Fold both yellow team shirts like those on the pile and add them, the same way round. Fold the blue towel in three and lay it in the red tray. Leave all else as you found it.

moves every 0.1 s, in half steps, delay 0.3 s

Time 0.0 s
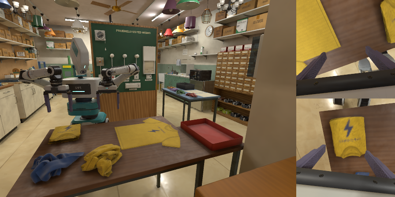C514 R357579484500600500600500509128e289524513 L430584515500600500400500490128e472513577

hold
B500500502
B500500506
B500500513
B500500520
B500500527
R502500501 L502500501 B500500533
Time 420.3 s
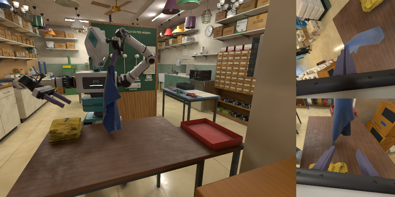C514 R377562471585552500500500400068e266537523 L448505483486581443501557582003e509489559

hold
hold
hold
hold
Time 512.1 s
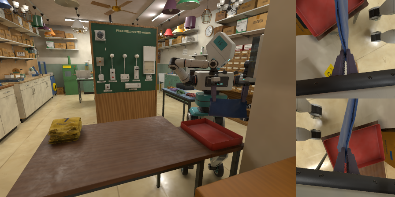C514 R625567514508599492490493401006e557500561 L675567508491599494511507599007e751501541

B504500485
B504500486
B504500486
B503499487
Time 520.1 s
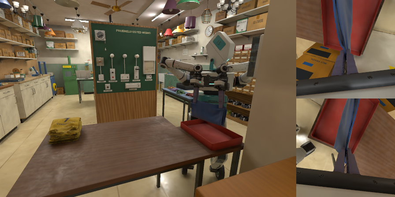C514 R595574528490596472423475441006e540499588 L626573487494594466578526557007e703503523

R492500499500510500500e500494504 L483504494501510498500
R492500493500512500500e502492501 L477504487500512500500
R490502492500512500500e503496499 L472504483500512500500
R489504489500510500500e501498498 L468506482502510501500
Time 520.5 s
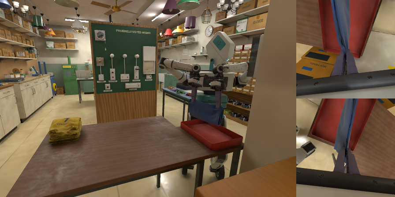C514 R593574530489595472420474445006e539499590 L623574489496595468581522554007e699505523

R489504489498510499500 L467506479502510501500
R490504488498512499500 L468504477499512502500
R490504488500512500500 L468504477499512502500
R492504488500510500500 L470504476499512502500
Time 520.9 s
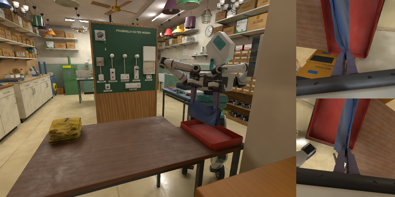C514 R591575528487595472417475451006e539499590 L618575485494595469585521549007e695508523

R492504486498510499500 L474506478499512502500
R494506487498512499500 L481506478499512502500
R496506488497510501500 L486506480500510500500e483510504
R499506487497506501500 L491506479499508502500e489506502
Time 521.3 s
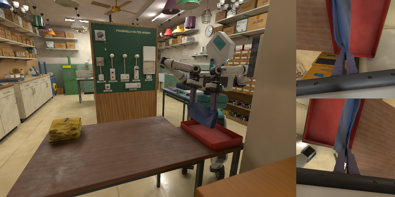C514 R589576525485595473413475459006e540499588 L610576480490595471589522541007e688513523

R502506484500504500500 L494508481
R505506481500504500500 L497510480499504502500
R506508479 L498510476499504502500
R506510479497502501500 L500510478
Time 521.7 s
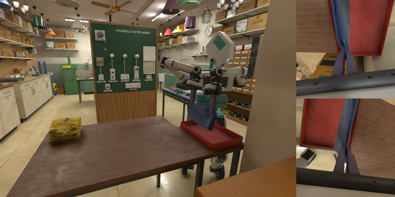C514 R588577522483595473410474464006e541498585 L607578476487595472591523535007e685516524

R504512482499502502500 L501512481499502502500
R503512486499504502500 L501514485499504502500
R502514488 L500514489
R502520494 L500518494499502502500
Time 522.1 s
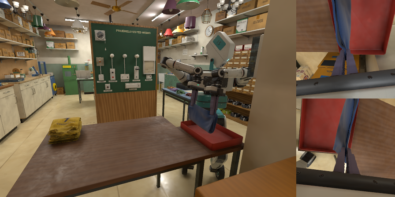C514 R589579518482595473410474466006e543498582 L607580471486595472591524534007e684518523

R501524498499500502500 L501526498
R500530500 L502532501
R500534500e505504487 L499534502499500502500
R500530500497500501500 L499530502
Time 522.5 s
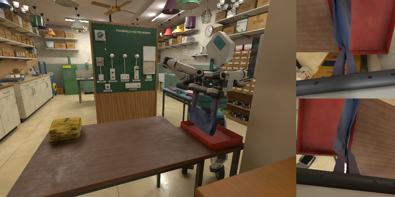C514 R590583516481594473410473467006e545499577 L607584469484595472591525532007e685521522

R500520500 L501522503499502502500
R500510500 L502510501
hold
hold
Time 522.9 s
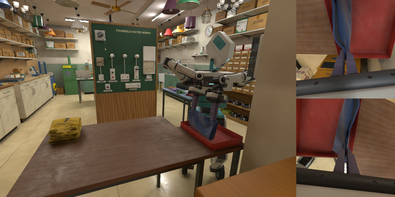C514 R590590516480594472410471467006e546500575 L607591469483595472591526532007e687524521

hold
hold
hold
R500500500
hold
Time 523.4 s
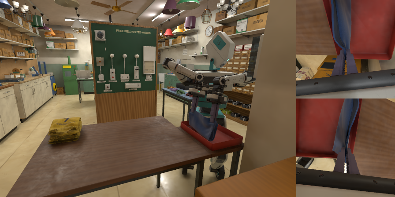C514 R590590516480594472410471467006e546500575 L608591469483595472591526532007e687524520

hold
R502502501502502501500 L500502500
R502506501 L501504498499500502500
R504512501 L503510497
R504516501 L503514497
R506520502503500499500 L503518497
R507522503e499518487 L506518496499500502500
R507522503e497522484 L508518495e508500496
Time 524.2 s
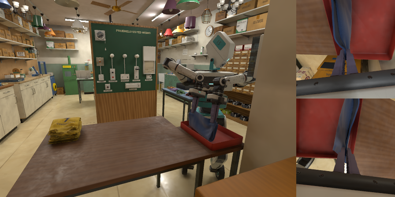C514 R590592516480594473410471468006e547500573 L608593469482594472591527532007e688525520

R507520503500502500500e497520486 L508516496
R509518504 L507516498498500499500
R512518502501500498500 L509518499
R512520502 L511518500
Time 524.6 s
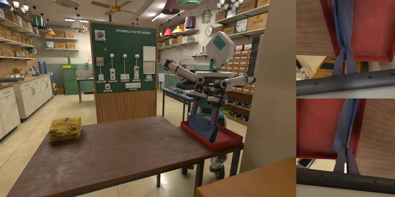C514 R592596516480595474410472467006e547503571 L609597468481594472591527533007e689526519

R511520504501502498500 L512518502501500498500
R515520506501502498500 L514520503
R516518504501500498500 L516520504501500498500
R516518504501500498500 L518520504
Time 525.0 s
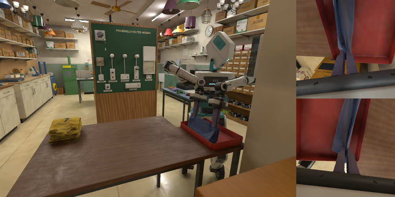C514 R594601517481595475409473468006e548506567 L611601469482594472591527533007e691527518

R515520506 L518520504499502497500
R517520506501500498500 L516520504
R516518504 L516520504501500498500
R515518506501500496500 L518520504501500496500
